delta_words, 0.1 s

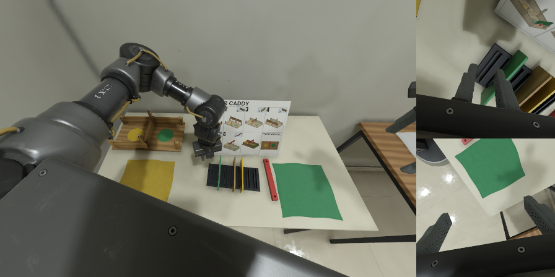R 464 314 195, 0 100 0, 35 0 94, 110. L -6 618 333, -2 100 5, 96 1 28, 27. Head 20 55. Camera 754, 0 82 58, 100 0 0

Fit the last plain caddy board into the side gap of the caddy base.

R left 1 L right 52 down 6 near 16 tipnear 1 cw 8
